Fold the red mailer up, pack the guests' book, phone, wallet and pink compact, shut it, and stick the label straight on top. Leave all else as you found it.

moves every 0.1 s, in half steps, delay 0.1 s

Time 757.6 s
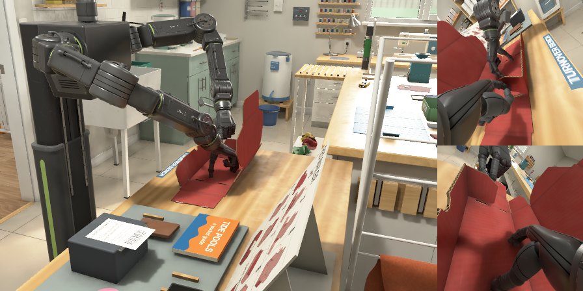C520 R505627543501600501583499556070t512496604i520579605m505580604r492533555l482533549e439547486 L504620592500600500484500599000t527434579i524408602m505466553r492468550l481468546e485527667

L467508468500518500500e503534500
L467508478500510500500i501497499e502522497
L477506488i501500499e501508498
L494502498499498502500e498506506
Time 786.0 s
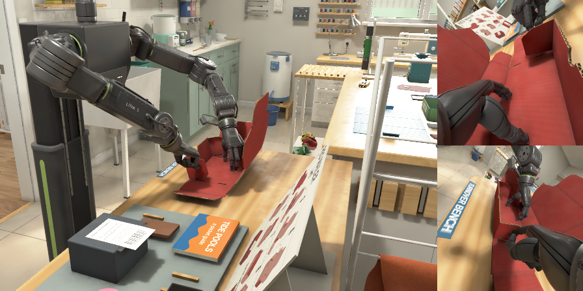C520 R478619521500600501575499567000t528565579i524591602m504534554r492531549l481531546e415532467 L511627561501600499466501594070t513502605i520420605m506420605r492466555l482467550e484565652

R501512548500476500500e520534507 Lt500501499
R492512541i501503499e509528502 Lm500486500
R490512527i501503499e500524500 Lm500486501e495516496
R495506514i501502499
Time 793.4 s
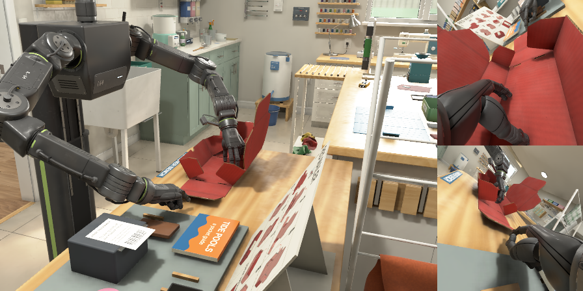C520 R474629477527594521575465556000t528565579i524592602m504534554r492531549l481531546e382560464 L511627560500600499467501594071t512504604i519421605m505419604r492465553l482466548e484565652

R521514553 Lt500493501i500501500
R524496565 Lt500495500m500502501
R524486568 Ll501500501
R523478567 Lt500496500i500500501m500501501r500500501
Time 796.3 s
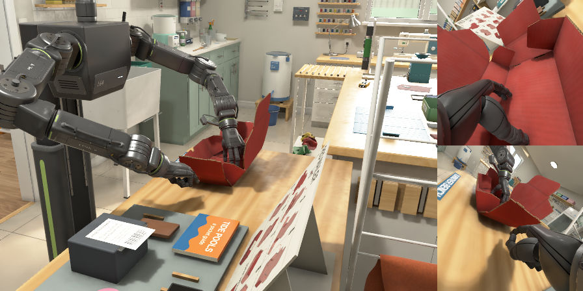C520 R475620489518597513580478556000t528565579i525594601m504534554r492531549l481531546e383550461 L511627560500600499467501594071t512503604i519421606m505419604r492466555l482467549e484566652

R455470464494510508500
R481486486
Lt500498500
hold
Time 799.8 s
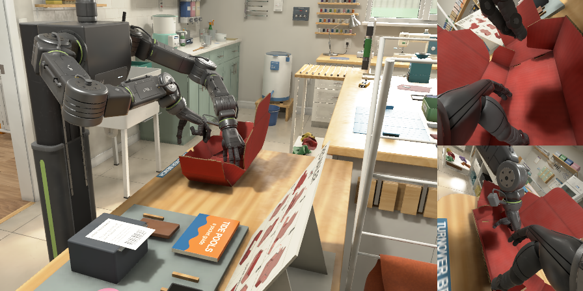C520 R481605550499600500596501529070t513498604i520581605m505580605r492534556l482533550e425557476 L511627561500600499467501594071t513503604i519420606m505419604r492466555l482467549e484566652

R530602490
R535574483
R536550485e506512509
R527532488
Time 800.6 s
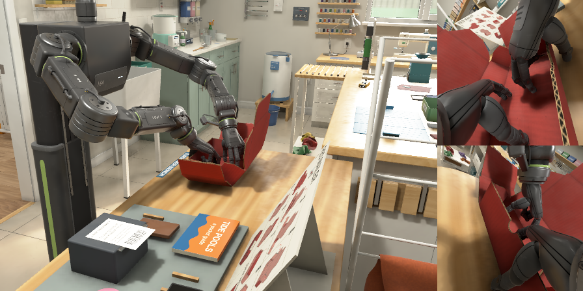C520 R489627550500600500596500529070t513498604i520581605m505580605r492534556l482533550e426566481 L511627561500600499467501594071t512503604i519420606m505418604r492466555l482467549e484566652

Rt500501501
R502508497
R502512497m500501501
R502514497
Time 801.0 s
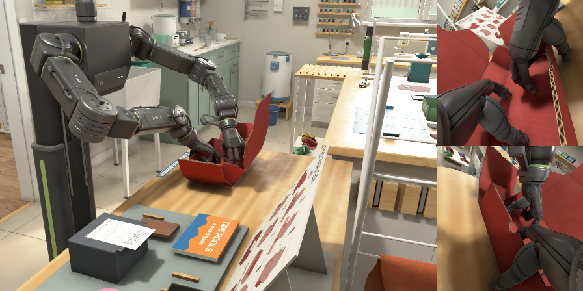C520 R489627550501600500596499529070t513498605i520581605m505580605r492534556l482533550e426567481 L511627561500600499467501594071t512503604i519420606m505418604r492466555l482467549e484566652

Rm500499501
R502516497t500504500i500498500m500497500r500500499l500500499
Rt500509501i500495501m500494501r500500497l500500498 L499534504
R502514497m500495501l501500498
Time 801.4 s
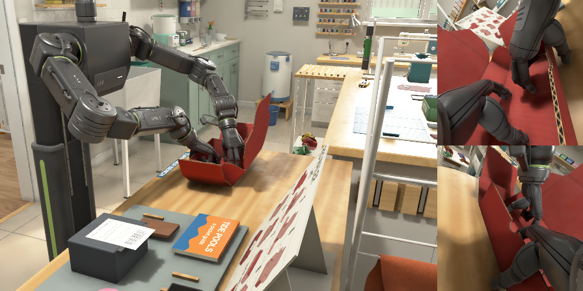C520 R489627550502600501596498529065t513502605i520580606m505579604r492534554l482533549e426567481 L511627561500600499467501594071t512503604i519420606m505418604r492466555l482467549e484566652

Rt500504500m500495501r500500497l501500498
Rt500499500i500498500m500496501l501500498
Rt500496500i500499500m500497501r500500498l500500498
R501516496t500495500m500498501r500501499l500501499 L503500500502500501500
Rt500497499i500500499 L500494503
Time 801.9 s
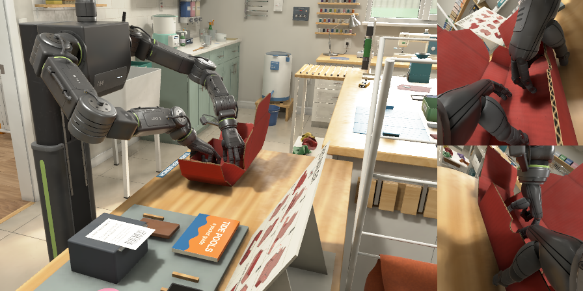C520 R489627550502600501596498529064t513502606i520579606m505579605r492534551l483533546e426567481 L511627561500600499467501594071t512503604i519420606m505418604r492466555l482467549e484566652

Rr500500501l500500501 L499472504502500501500l500500501
R498516496t500501500 L498434506t500500501m500501501r500500501
Rt499500500i500501500 L498402506502504501500t500501500
Rt500499500 L500406507502506501500
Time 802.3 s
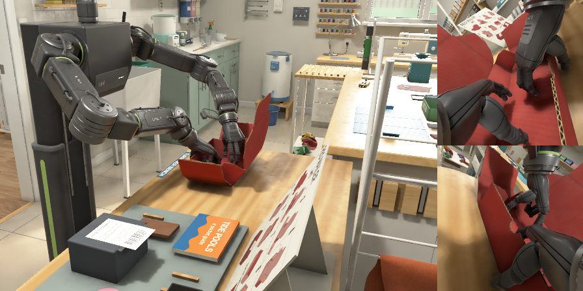C520 R490628550502600501596498529065t513500605i520578605m506577604r492534552l482533547e426567481 L511617562500600500467500594070t512502605i520420606m505420606r492466556l482467550e485561655

Rm500500501r500500501l500500501 L499442504502506501500
Ri500501500
Rt500499500r500500501
Rr500500501l500500501
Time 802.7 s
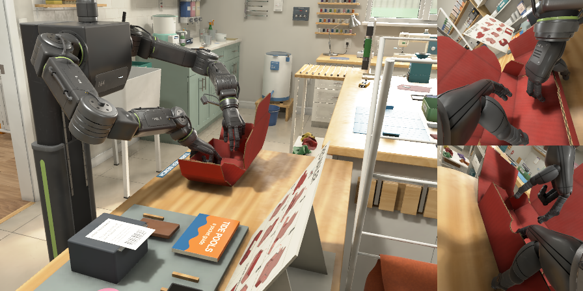C520 R490628550502600501596498529066t513499605i520578605m506577604r492534553l482533548e426567481 L511610562499600500469499595070t512502604i520420606m505420606r492466556l482467550e486558656

hold
L501514496498498499500
Rr500500501 L502532491498494499500
L502506494498500499500
L502456504500508500500
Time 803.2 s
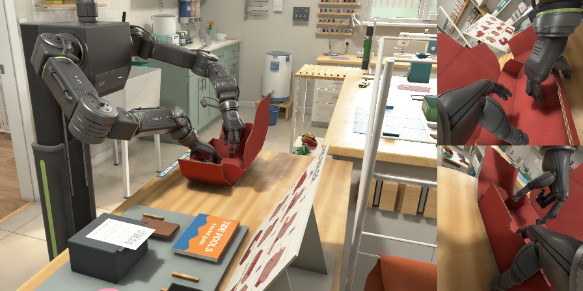C520 R490628550502600501596498529067t513498605i520578605m506577604r492534554l482533549e426567481 L511613561500600500468500595070t512502604i520420606m505420606r492466556l482467550e486559655

L501428516500524500500
L498438526500538500500
L499456532500550500500
L498468533500552500500
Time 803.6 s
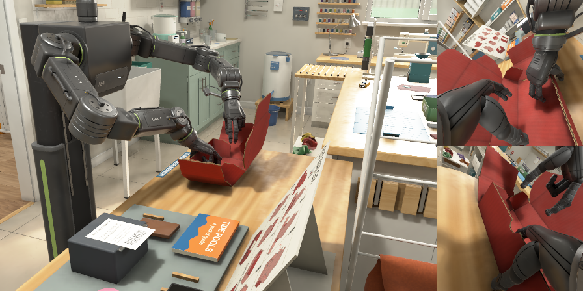C520 R490628550502600501596498529067t513498605i520579605m506577604r492534554l482533549e426567481 L511602565500600500488500599070t512502604i520420606m505420606r492466556l482467550e486554659

L498478526500542500500
hold
hold
hold
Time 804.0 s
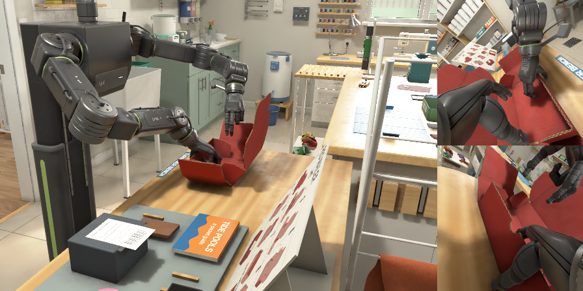C520 R490628550502600501596498529067t513498605i520579605m506577604r492534554l482533549e426567481 L510599568501600500506500600070t512502604i520420606m505420606r492466556l482467550e486553660

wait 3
L503500500
hold
L503502500
hold
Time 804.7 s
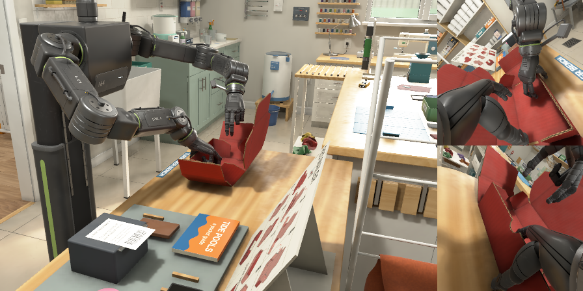C520 R490628550502600501596498529067t513498605i520578605m506577604r492534554l482533549e426567481 L511599568500600500506500600070t512502604i520420606m505420606r492466556l482467550e486553660

hold
L500500500
hold
Lt508496501i501496499m500499500
Lt533477499i501487496m500489499r500503506l500500502
Lt547454486i502470485m500476497r498488534l499498517
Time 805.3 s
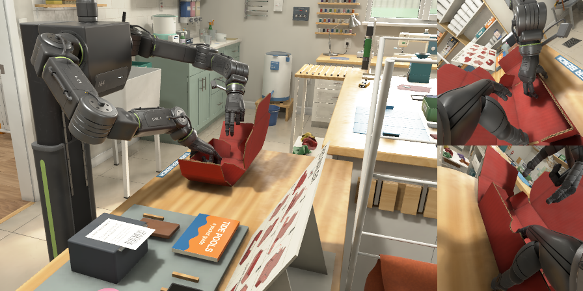C520 R490628550502600501596498529067t513498605i520578605m506577604r492534554l482533549e426567481 L511599568500600500506500600069t518500605i520417605m505419606r492466556l482467550e486554660

Lt538437470i502470482m499462487r494448544l492476536
Lt505434461i502476481m499469485r494418521l484439525
Lt486453469m499482488r496431494l485436504
Lt491480485i500494494m499493494l490460488
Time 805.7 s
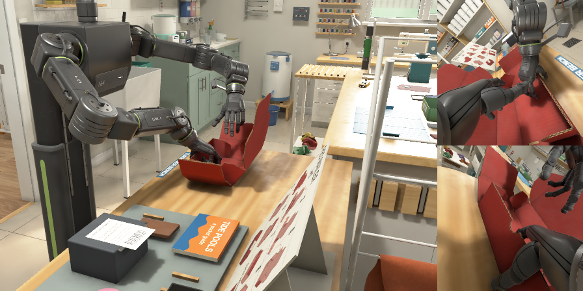C520 R490628550502600501596498529067t513498605i520578605m506577604r492534554l482533549e426567481 L511599568500600500506500600041t565437578i522385587m504382595r486418603l475441588e486554660

Lt495494496i499502502m500498498r500491493
Lt500500501i498518511m500510506r501503502l500499499
Lt500502502i498538511m500531511r502520509l502510505
Lt501503503i498539503m500544505r503538506l505525507
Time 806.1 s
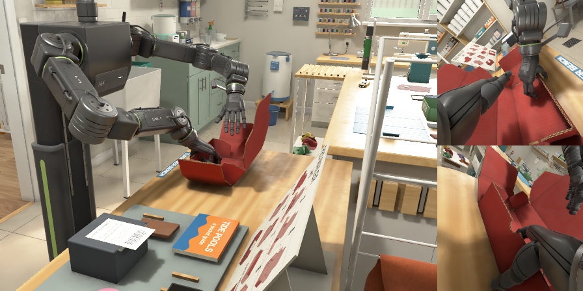C520 R490628550502600501596498529067t513498605i520578605m506577604r492534554l482533549e426567481 L511599568500600500506500600021t553416563i522387587m504378592r486385588l466402576e486554660

Lt501503503i499529496m500538496r502539498l506532502
Lt501502502i499514496m500521495r501527493l505527494
Li500507497m500508497l503516494
Lm500504498r500504498
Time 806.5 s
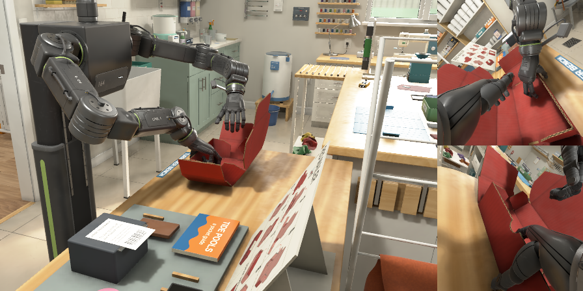C520 R490628550502600501596498529067t513498605i520578605m506577604r492534554l482533549e426567481 L511599568500600500506500600000t554419567i519430589m504427595r489432590l473439578e486554660

Li500504498m500505497r500504498l501504498
L508502506500504503500i499512494m500513493r501512493l501509494
L518506513500508503500m500512493
L524508521502510504500i500510493m500511493r501510493l501508494
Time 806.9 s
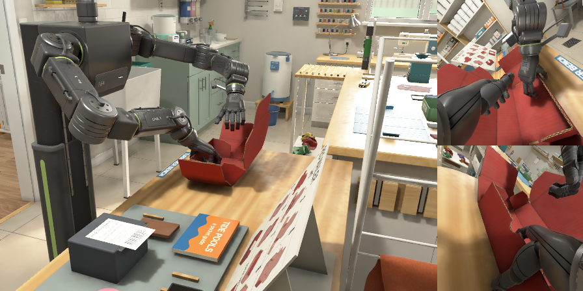C520 R490628550502600501596498529067t513498605i520579605m506577604r492534554l482533549e426567481 L511599569500600500507500600000t554419567i519437586m504434591r489439587l474446574e486554660

L526510522502512504500i500508492m500509492r500509492l501507493
L526510522502512504500i500507492m500508491r500508491l501506493
L528510523499512504500i500506492m500507491r500506491l500505492
L528510523499512504500i500505492m500506491r500505491l500503492
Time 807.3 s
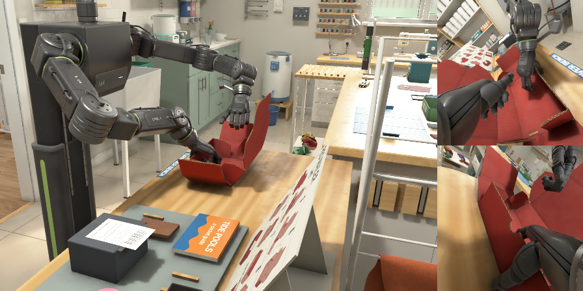C520 R490628550502600501596498529067t513498605i520578605m506577604r492534554l482533549e426567481 L516601572498600501514500599000t554419567i519449576m504448580r490452576l475456565e486555659

L528510523502512504500i500505491m501506490r500505491l500503492
L528510523502514504500i500505491m500505490r500505490l500503492
L528510523502514504500i500501498m500501498r500501498l500501499
L528510523500512503500i500500499m500500499r501500500l500500501
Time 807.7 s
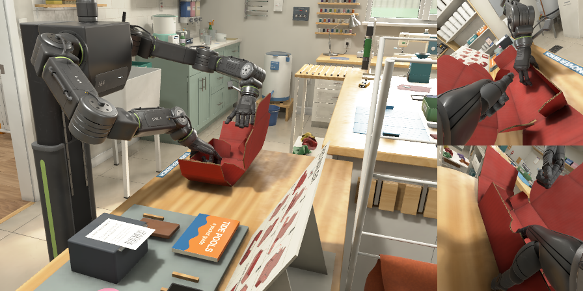C520 R490628550502600501596498529067t513498605i520578605m506577604r492534554l482533549e425567481 L521603577495600501522500598000t554419567i519456564m504456567r490459564l475460555e486556657

L526512522502512504500t498499500r500500499l501500500
L524516518502510504500r500500499l500500499
L519522514500508503500t497499500i500500499m500500499r500500499e506500479
L513530510500506500500m500500499r500500499
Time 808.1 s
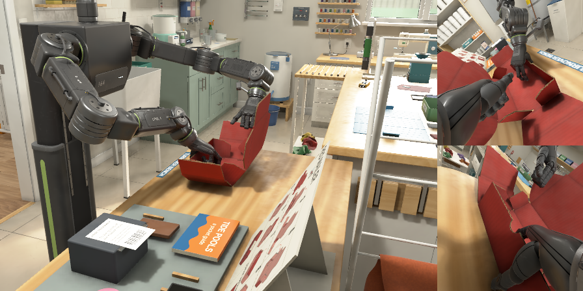C520 R490628550502600501596498529067t513498605i520578605m506577604r492534554l482533549e425567481 L525605581492600502529500596000t553419567i519456564m504456566r490459562l476461554e487557654

L506534505t498499499i500500498m500501498l500500499
L502526501t497499499r500500499
L500514500t497499499r500500499
Lt497499499i500500499m500500499
